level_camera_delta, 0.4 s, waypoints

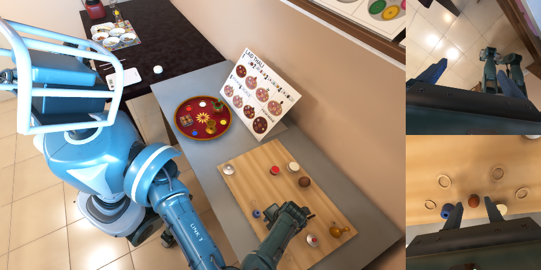R 254 810 126, -1 100 0, 52 1 -85, 48. L -498 610 669, 0 100 0, 85 0 -52, 110. Base. Camera 848, -1 82 57, 100 1 0

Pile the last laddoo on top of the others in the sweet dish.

R500507499500500500500 B500500500
